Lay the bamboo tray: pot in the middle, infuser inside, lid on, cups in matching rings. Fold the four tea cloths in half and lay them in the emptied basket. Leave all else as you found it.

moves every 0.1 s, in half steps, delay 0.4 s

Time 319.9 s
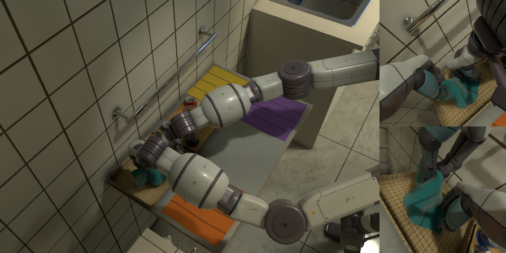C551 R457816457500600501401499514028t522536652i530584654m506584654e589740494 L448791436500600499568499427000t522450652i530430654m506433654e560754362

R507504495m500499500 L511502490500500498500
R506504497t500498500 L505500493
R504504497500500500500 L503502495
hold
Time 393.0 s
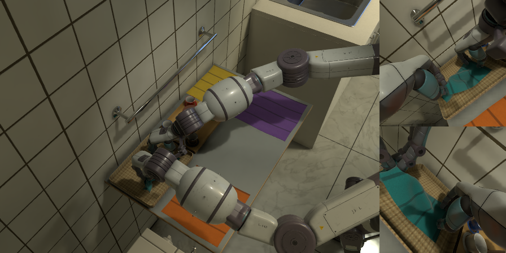C551 R462815465500600500404500528035t521531653i530586655m506586654e590738508 L451794426499600501573502432000t522450651i529430654m506431654e566760352

R500502500
hold
Rt501499500
hold
hold
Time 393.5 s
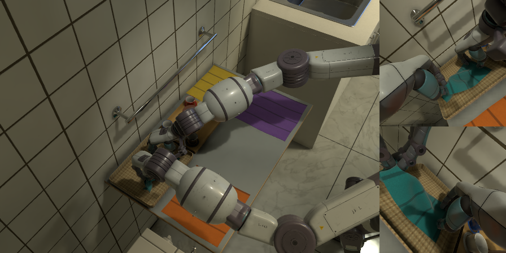C551 R462816465500600500404500528035t521530653i530586655m506586654e590738508 L451794426499600501573502432000t522450651i529430654m506431654e566760352

L498504500
R500502502 L496510501
R501502504500502500500 L494518501
R501502506500504500500 L492522501500498498500
R503502506500504500500 L490524501
R503502506500504500500 L488526502500498500500
R503502506500506500500 L486526502
R503502508500506500500 L486526502498496500500
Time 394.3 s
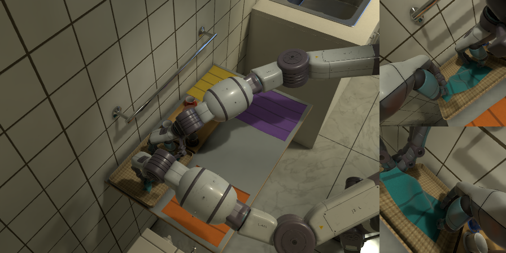C551 R462816465500600500404500528035t522530653i530586655m506586654e590738508 L451796426499600501573502432000t522450651i529430654m506431654e566760353

R503502508500504500500 L486522504
R503502508500504500500t499499500 L488520504500496500500
R503502506 L488516504
R501502506500502500500 L490514501
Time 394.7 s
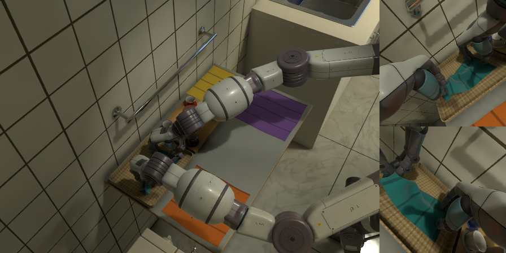C551 R463816466500600500405500532035t522530653i530586655m506586654e590738509 L448801426500600501574501433000t522450651i529430654m506431654e566761356

Rt499500500 L492510501498498500500
Rm500501500 L496506501
R500502502
Rt499500500
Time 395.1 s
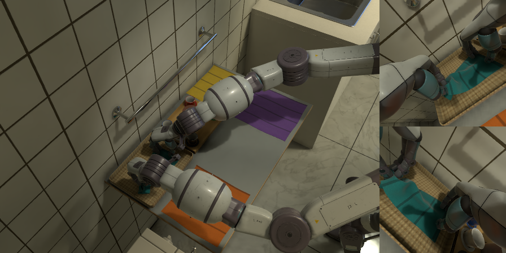C551 R463816467500600500406500534035t522530653i530586655m506585654e590738510 L446805427500600501576500435000t522450652i529430654m506431654e565762359

Ri500499500
hold
Rt499500500 L498502500
R500502502502502500500 L498504500
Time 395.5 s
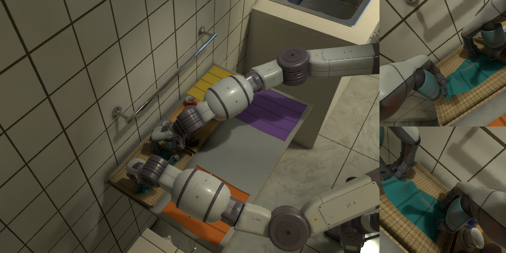C551 R464816468500600499406500535036t522530653i530586655m506586654e590738511 L445807427500600500577500436000t522450652i529430654m506431654e564762361

Ri501500500 L496506503
R503502504500504500500 L494510503
R503502508500506500500 L490514501500498500500
R503502508t499500500 L490514501
R503502506500504500500 L490514501
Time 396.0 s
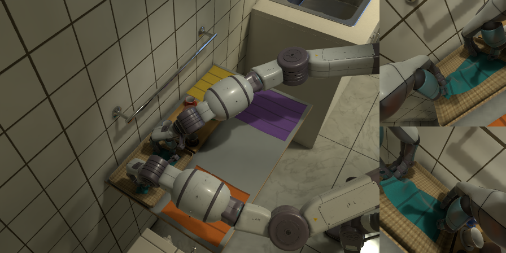C551 R464816468500600500407500536035t521530653i530585655m506586654e590738511 L444807427500600500577500436000t522450652i529430654m506431654e564762361

R503502506500504500500i499500500 L492512501
R503502504500504500500 L494510501
R501502504 L496508501
Rt500500501 L496506501500498500500
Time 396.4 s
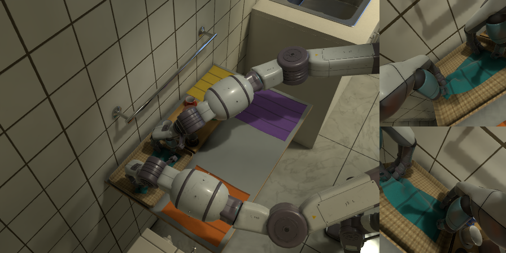C551 R464816469500600500408500538035t521530653i531585655m506586654e590738511 L443810428500600500577500437000t522450652i529430654m506431654e564762363

hold
hold
hold
hold
